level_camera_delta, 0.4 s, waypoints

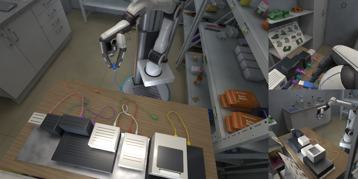R -73 454 456, 5 84 -53, -100 0 -10, 1, tips 20 49 176, 23 81 178, 9 64 89, -14 61 79, -31 59 72. Base. Camera 810, 5 82 57, 100 -5 0

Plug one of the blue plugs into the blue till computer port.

R533426490498490499499t502518494i503481493m500500500r499500500l501500500 B500500500
